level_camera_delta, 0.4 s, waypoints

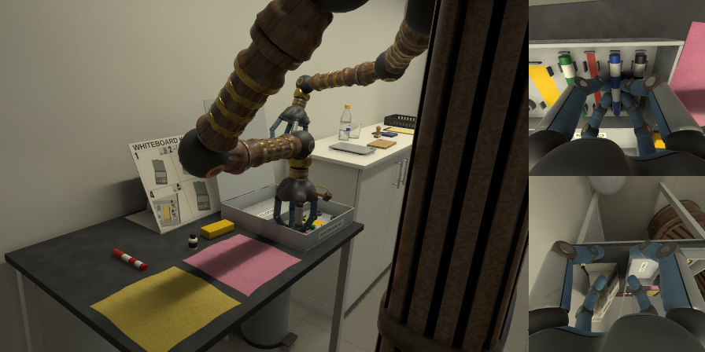R 112 376 1652, -26 91 -32, 14 -29 -95, 69, tips 0 -44 179, 45 0 179, 0 44 179, -44 0 178. L 125 534 1155, 0 100 0, 8 0 -100, 23, tips 0 20 178, 22 -4 179, 2 -23 179, -18 2 177. Base. Camera 560, 2 30 95, 100 -6 0

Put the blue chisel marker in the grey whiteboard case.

R500500500t500500500i500500500m500500500r500500500 L500500500500500500509t500506500i506501500m499495500r494499500 B500500500
